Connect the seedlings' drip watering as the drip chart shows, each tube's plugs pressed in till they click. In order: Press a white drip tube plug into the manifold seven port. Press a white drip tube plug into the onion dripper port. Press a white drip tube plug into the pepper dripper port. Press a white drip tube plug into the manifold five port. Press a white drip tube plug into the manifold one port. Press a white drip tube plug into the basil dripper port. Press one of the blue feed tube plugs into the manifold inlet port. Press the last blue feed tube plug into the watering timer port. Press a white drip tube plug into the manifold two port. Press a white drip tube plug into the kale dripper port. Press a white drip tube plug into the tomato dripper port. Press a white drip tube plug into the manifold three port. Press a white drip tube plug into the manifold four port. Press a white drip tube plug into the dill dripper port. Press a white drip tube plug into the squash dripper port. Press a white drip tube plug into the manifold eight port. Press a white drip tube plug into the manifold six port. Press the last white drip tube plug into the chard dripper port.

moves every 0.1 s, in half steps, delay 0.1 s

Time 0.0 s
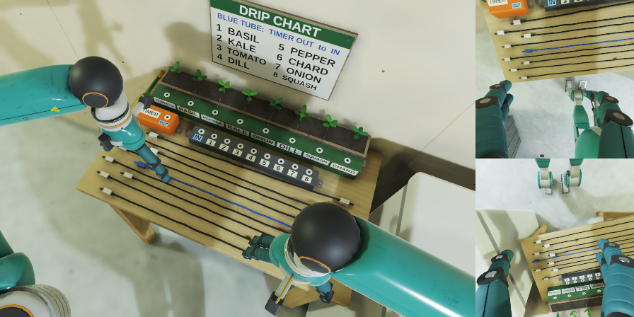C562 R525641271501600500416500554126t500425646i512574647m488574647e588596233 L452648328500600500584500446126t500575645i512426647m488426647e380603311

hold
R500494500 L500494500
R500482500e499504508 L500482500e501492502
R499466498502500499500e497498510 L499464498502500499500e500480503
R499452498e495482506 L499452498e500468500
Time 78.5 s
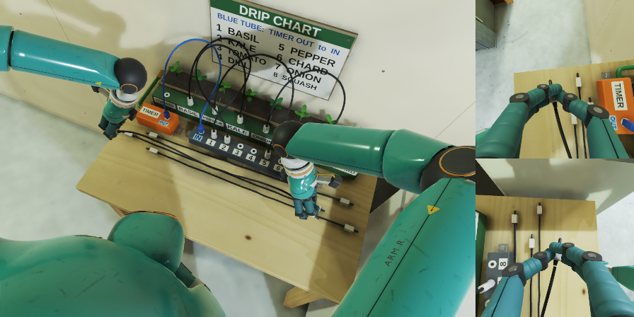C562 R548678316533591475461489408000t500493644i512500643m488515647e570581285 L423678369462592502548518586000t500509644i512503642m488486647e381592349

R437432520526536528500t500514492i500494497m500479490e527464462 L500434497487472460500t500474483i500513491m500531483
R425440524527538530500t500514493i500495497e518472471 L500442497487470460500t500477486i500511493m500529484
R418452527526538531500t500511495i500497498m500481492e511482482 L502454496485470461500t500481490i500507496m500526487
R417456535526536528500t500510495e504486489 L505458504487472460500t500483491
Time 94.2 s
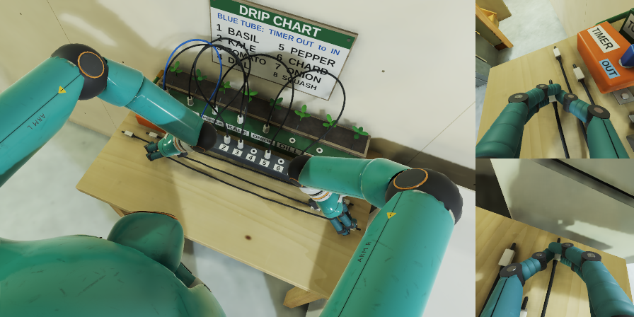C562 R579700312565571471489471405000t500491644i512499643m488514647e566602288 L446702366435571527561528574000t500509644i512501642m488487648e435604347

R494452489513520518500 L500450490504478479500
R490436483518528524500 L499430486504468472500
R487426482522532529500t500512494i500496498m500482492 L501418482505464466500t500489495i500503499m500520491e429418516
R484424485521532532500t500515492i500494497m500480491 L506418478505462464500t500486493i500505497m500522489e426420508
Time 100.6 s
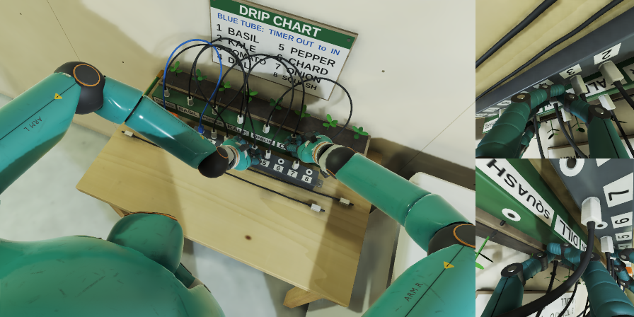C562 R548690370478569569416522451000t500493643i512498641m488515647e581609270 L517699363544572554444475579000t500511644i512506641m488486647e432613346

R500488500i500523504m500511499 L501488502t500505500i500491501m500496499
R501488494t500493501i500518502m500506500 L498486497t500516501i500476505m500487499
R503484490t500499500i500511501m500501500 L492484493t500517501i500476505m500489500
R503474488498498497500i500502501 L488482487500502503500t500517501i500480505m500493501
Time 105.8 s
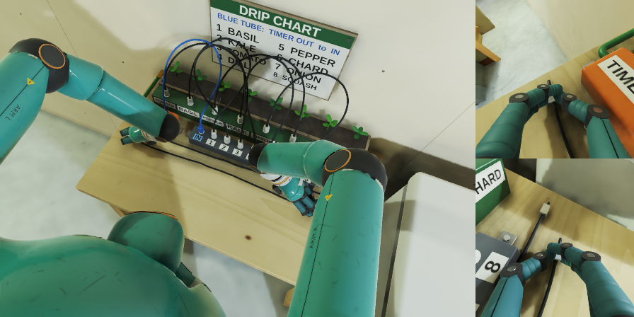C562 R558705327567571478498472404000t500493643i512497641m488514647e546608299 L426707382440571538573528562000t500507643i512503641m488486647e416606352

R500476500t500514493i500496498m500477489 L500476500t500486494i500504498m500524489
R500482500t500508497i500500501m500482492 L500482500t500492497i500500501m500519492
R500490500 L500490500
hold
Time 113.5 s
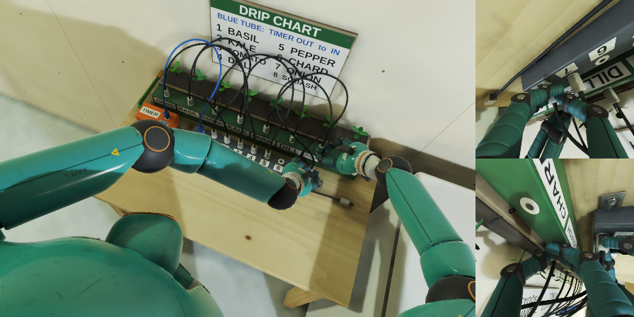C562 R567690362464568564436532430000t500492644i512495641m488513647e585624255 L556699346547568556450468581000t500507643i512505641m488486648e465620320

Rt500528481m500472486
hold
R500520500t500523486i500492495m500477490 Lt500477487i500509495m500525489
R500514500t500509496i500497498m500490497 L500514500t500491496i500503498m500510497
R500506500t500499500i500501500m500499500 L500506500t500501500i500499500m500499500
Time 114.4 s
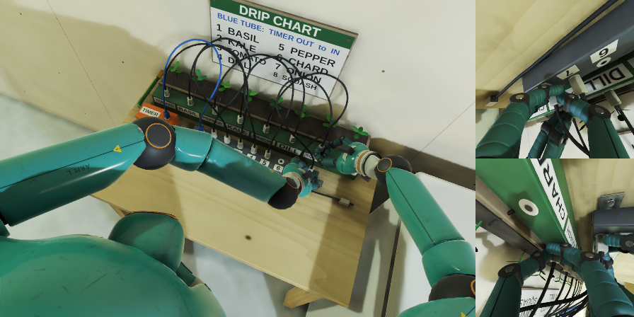C562 R567691362464569563436531430000t500489644i512496640m488516647e586623255 L556700346546569555451469581000t500510644i512504640m488484648e465620322

R502490496t500487501i500522505m500513499 L496490495t500518501i500479505m500489499
R504488492t500489501i500522505m500509500 L494488492t500519501i500477505m500493499
R506476488497498500500t500493501i500515503m500502500 L489482488500502503500t500516501i500484503m500498500
R506464485495498496500e516460491 L482480483499504506500t500511501e494468519
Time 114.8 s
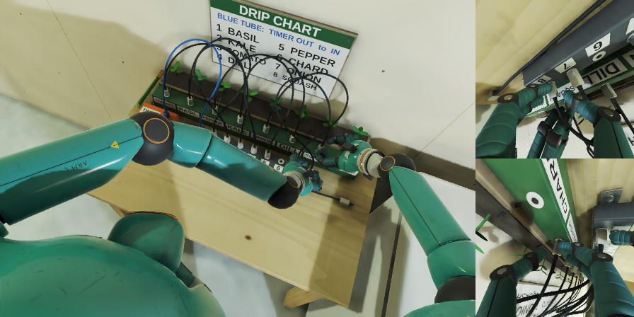C562 R568686361464569563436531430029t500476645i512518646m488527646e587620253 L555696345547569555451468581031t500527645i512483645m488474647e464616324

R509444478491496492500e522438489 L469472476496508511500m500501500
R511430469488494487500i500502500e522424486 L454462469495514516500t500503501
R508432464482490479500 L433460478494520525500t500500501
R499448463475488474500i500501500 L417468490493526533500t500494500
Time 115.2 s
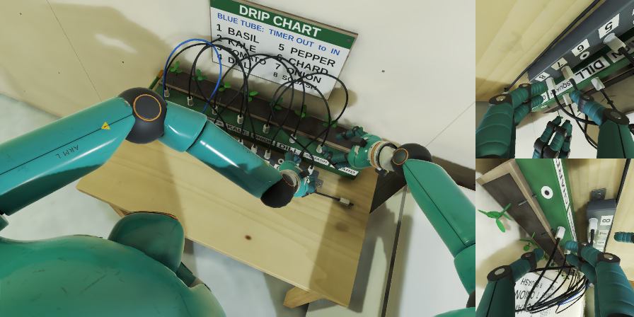C562 R570675357467574558440531426033t500474646i512524646m488525646e591608251 L549689340545573551459466584042t500534645i512476646m488475647e461607330

R494466462470486467500 L407476503489530538500t500492500
R494472462469486466500 L401478512489534541500
R493476460468486464500 L398480514490534543500
R493478460468486464500 L398480514490534543500
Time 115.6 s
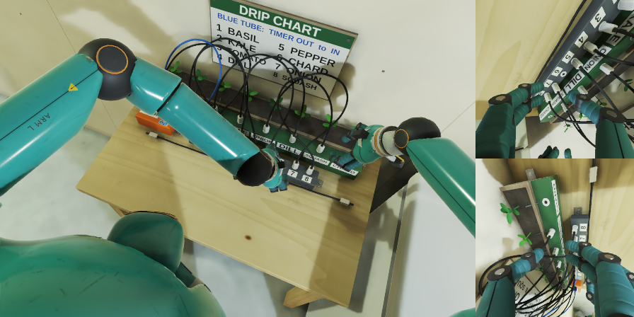C562 R570666348481590540454528416034t500474646i512524646m488525646e591594253 L529683340534586539487464592035t500528646i512476646m488475647e450592340

R491482462468486464500 L399482516488534544500e454442519
R493490465468486464500e479468541 L398486522488534544500e456452515
R499512468468486464500e475480546 L397498530490534543500e455472517
R506532471469486466500 L396510541490534540500e455490517
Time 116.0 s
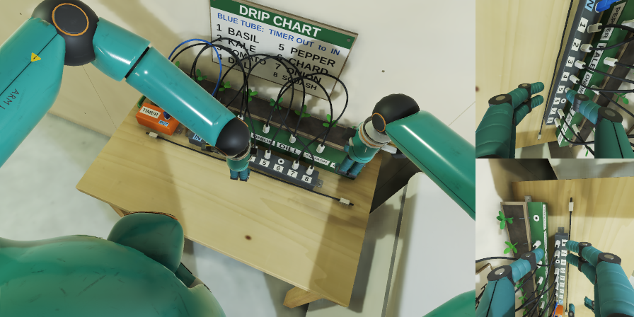C562 R569662339504599517469517406034t500474646i512525646m488525646e588587260 L507679344514595527521471593034t500527646i512476646m488475647e440580345

R510556470469486466500 L395524550490532540500e459504516
R515564474470486467500 L395526557490530540500e462510513
R515570474470486467500 L393528558490532540500e468514511
R515572474472486466500 L393530558490532540500e473518510
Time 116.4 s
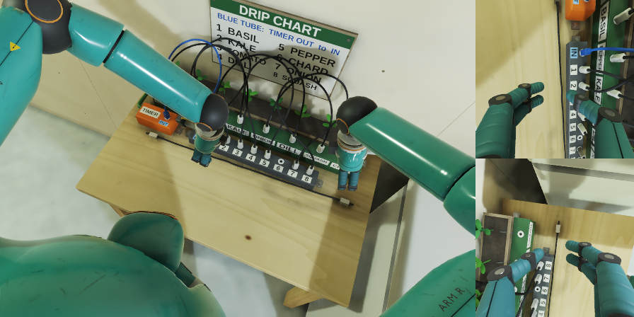C562 R572674332531595494483500402034t500474646i512525646m488525646e581590273 L482683357488597520552489585034t500527646i512476646m488475647e429580349

R514570475472488466500 L395530557492532539500e479522508
R515570476472488466500 L399530556492530539500e483524508
R516566485476488471500 L417532550493528533500e494526505
R516562498479490476500 L437536540493524528500
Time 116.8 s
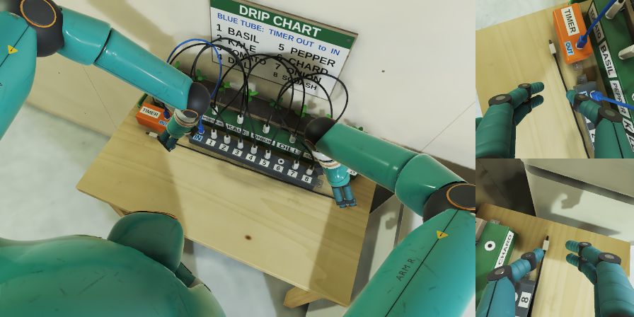C562 R575686327551584481489484402034t500474646i512525646m488525646e574598281 L462688368468593519569509572034t500527646i512476646m488475647e425583350

R515550514486492481500 L466534528496518521500
R512544523490494487500 L488536517498512514500
R511532524494496492500 L500530510500508510500
R508520517496498495500 L505520506500504507500
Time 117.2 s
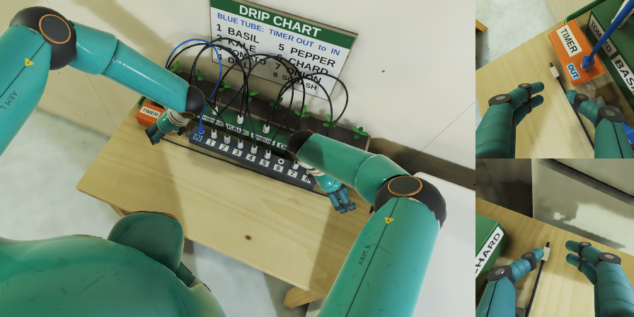C562 R579698330564572474491473404034t500474646i512525646m488525646e562611290 L453697375456587521576523561034t500527646i512476646m488475647e428592350

R503510508 L502510503500502503500
hold
hold
hold
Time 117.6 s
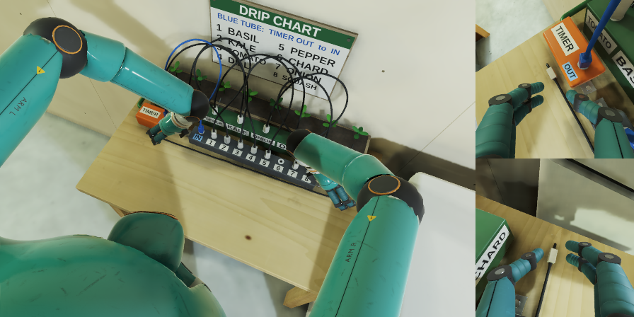C562 R580700331566571473491472404034t500474646i512525646m488525646e560613290 L453698375455586522576525560034t500527646i512476646m488475647e429594350

hold
hold
L500510500
L500520500
L502532499
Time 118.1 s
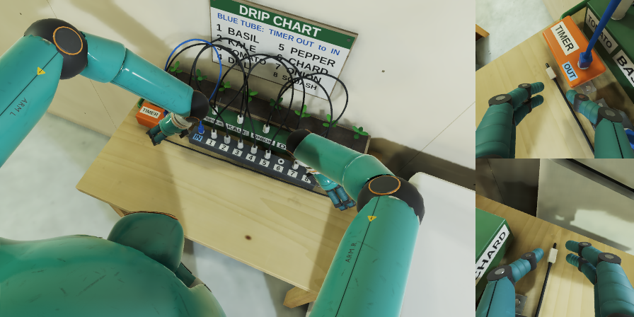C562 R580700331566571474492472404034t500474646i512525646m488525646e561613290 L453700375455586522576525560034t500527646i512476646m488475647e429594350

L500536497
L497528490
L493516480
L485506464e498488501
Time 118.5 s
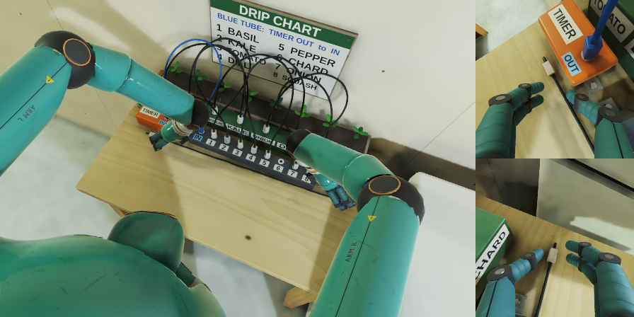C562 R580700331565571474492472404034t500474646i512525646m488525646e561613290 L453706374455587522576525560034t500527646i512476646m488475647e430600349

L477504447e497480502
L477502447
L481496459
L487484482500496503500
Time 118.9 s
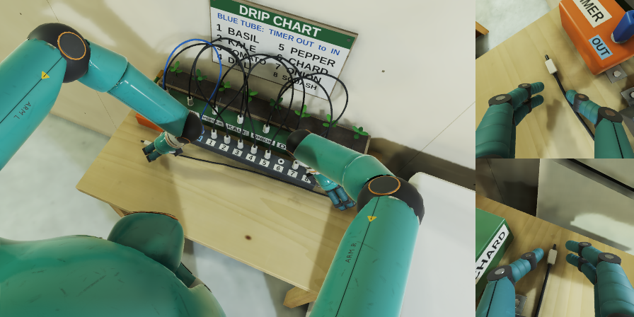C562 R580700331565571474492472404034t500474646i512525646m488525646e561613290 L449706365455587522576524560034t500526646i512476646m488475647e429596350

L492472506503492508500
L490478520507484512500e503506498
L484492525512478519500e505530496
L476502525514474522500
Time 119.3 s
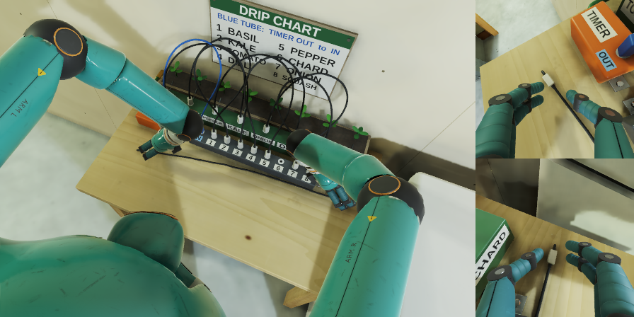C562 R580700331566571474492472404034t500474646i512525646m488525646e560613290 L446702367445581521567527569034t500526646i512476646m488475647e429597350

L476504525514474522500
L481500522512480516500
L486500515508486511500
L492500509505492506500
